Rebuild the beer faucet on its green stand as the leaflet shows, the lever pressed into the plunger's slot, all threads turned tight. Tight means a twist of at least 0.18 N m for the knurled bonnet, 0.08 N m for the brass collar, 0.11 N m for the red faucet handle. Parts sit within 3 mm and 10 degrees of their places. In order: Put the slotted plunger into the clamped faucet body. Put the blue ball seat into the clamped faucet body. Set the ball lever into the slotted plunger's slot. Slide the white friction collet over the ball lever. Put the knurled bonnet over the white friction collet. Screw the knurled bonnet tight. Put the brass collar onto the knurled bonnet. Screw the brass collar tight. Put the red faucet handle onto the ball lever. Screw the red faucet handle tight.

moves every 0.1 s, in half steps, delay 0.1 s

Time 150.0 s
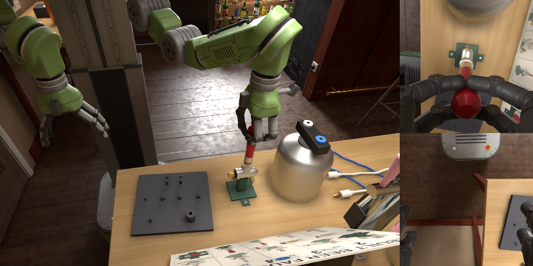C542 R418615370500600500598500520126t518426647i518574647m482574647r482426647e368575425 L534608361500600500523500403000t519507630i518491632m482491630r482508631e488573416

L497498503500510500500
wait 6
Lt500495496i500511493m500508495r500489493
Lt500502498i500502496m500501497r500498496
Lt500509500i500493499m500493500r500507499e499494501
L497496503500496500500t500511501i500489500m500490501r500511500
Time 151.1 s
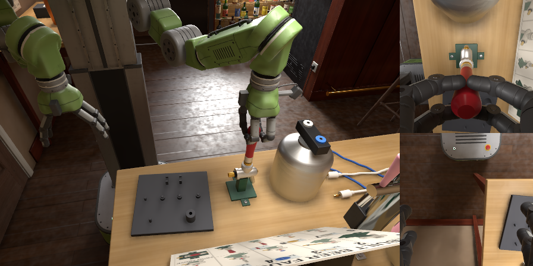C542 R418615370500600500598500520126t518426647i518574647m482574647r482426647e368575425 L534608361499600500514500401001t519508630i518491631m482491630r482509631e488573416

L496494502499476499500t500511502i500488501m500489502r500511501
L496498502499452499500t500506500m500493501r500508500
L497498503500426500500t500501500i500498500m500498500r500503500
L499498501501404501500r500500499
L499498501500394500500r500499500
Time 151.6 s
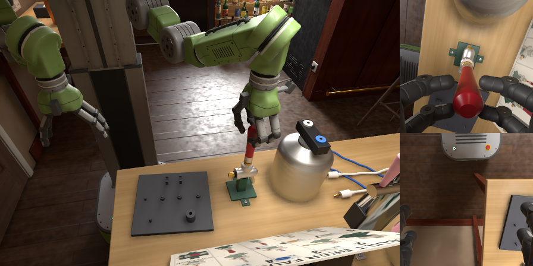C542 R418615370500600500598500520126t518426647i518574647m482574647r482426647e368574425 L534608361500600500547500412025t519520631i518479631m482480631r482521631e487570417

L499498501500390500500
L499498501500390500500
L497498503501392499500
L496498502501392499500
L497498500500390500500
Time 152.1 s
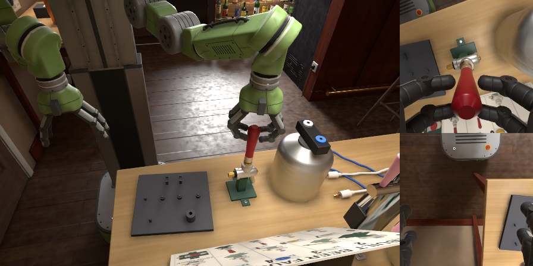C542 R418615370500600500598500520126t518426647i518574647m482574647r482426647e368574425 L534608361500600500600500494023t519519631i518480631m482480631r482520631e486564418

L499498501500392500500
L499498501500392500500
L499498501500392500500e500498500
L497498503500392500500
Re501500499 L497498503500392500500e500504500
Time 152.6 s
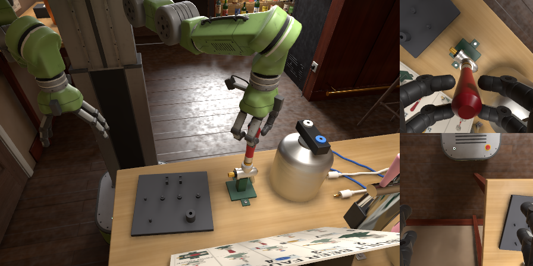C542 R418615370500600500598500520126t518426647i518574647m482574647r482426647e368575425 L534608361500600500555500583023t519519631i518480631m482480631r482520631e486560419

L499498501500392500500
L499498501500392500500
L499496501500390500500
L497498503500390500500
L497500503501392499500
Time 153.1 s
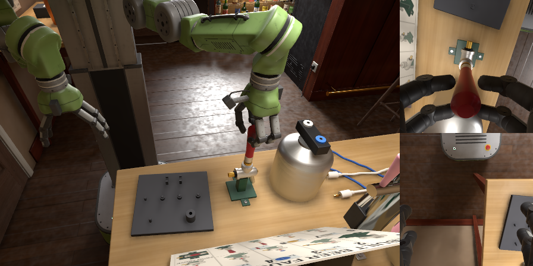C542 R418615370500600500598500520126t518426647i518574647m482574647r482426647e368575425 L534608361499600500457500590023t519519631i518480631m482480631r482520631e485556419

L497498503501392499500
L499498501499390499500
L499498501499392499500
L499498501500392500500
L497498500500392500500
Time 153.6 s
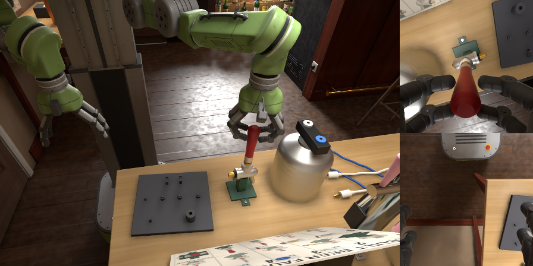C542 R418615370500600500598500520126t518426647i518574647m482574647r482426647e368575425 L534608361500600500400500508023t519519631i518480631m482480631r482520631e485554420

L497498500500394500500
L497498503500414500500
L497498503500438500500
L497498503500466500500
hold
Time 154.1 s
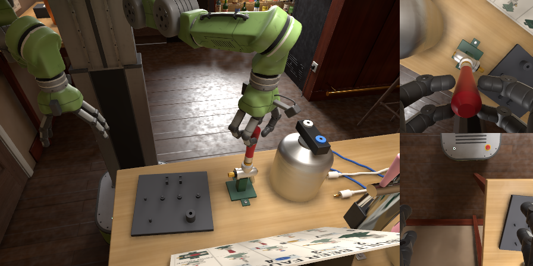C542 R418615370500600500598500520126t518426647i518574647m482574647r482426647e368575425 L534608361499600500428500430023t519519631i518480631m482480631r482520631e485554420

L499498501
hold
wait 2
Lt500495500i500505500m500505500r500495500
hold
Li500505500m500505500r500495500
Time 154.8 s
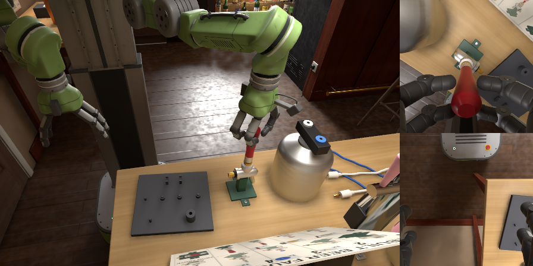C542 R418615370500600500598500520126t518426647i518574647m482574647r482426647e368575425 L534608361499600500432500427019t519517631i518482631m482482631r482518631e485554420

Lt500497500i500505500m500505500r500495500
Lt500497500i500505500m500505500r500495500
Li500505500m500505500r500495500
L499498501500502500500t500501500i500500499m500505500r500495500
L497498503500506500500m500505500r500495500
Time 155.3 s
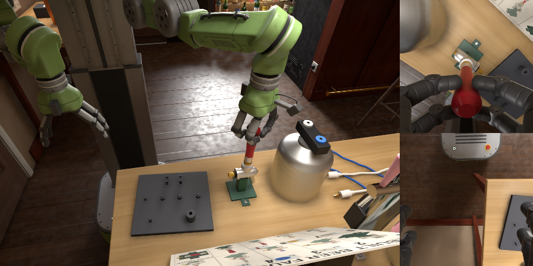C542 R418615370500600500598500520126t518426647i518574647m482574647r482426647e368575425 L534608361499600500431500427009t519513631i518488631m482489631r482511631e485554420

L497498503499522499500m500505499r500494499
L497498500499544499500t500499499i500502499m500501499r500499499
L497498500500574500500t500496498i500506498m500504497r500496497
L499498501500598500500t500494497i500509496m500506496r500494495
L499498501500608500500i500510495r500493495
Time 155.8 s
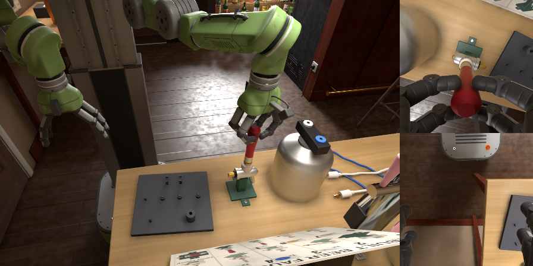C542 R418615370500600500598500520126t518426647i518574647m482574647r482426647e368575425 L534608361500600500407500464010t519513630i518487631m482493630r482508630e485555420

L497498500500608500500i500510495m500507496r500493496
L496498502500608500500t500495497i500511494m500507495r500492495
L496496502500610500500m500508495
L496496502500610500500
L496496502500608500500
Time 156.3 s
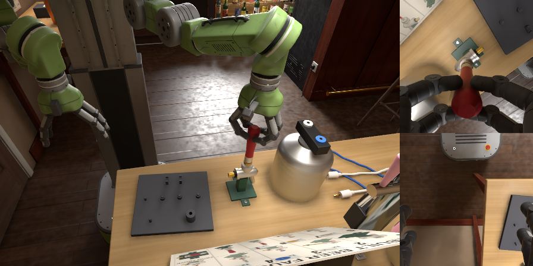C542 R418615370500600500598500520126t518426647i518574647m482574647r482426647e368575425 L534608361500600500421500562007t519511630i518488630m482494629r482507629e486560419

L495496503500608500500
L495496503500610500500r500492496
L495496503500610500500t499495498i500512494m500509496r500491496
L495496503500608500500
L495496503500608500500i500512493
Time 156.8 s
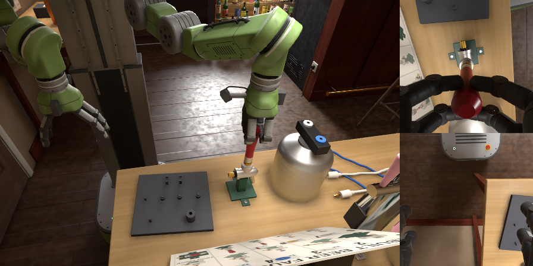C542 R418615370500600500598500520126t518426647i518574647m482574647r482426647e368575425 L534608361499600500513500599005t519510630i518489631m482494630r482506630e486565418

L496498504499610499500t500494497i500512493m500510495r500491495e501506499
L496498504499610499500t500493497
Re501502499 L496498504501610499500r500490495e499498499
L496498504501608499500
L496498504500608500500
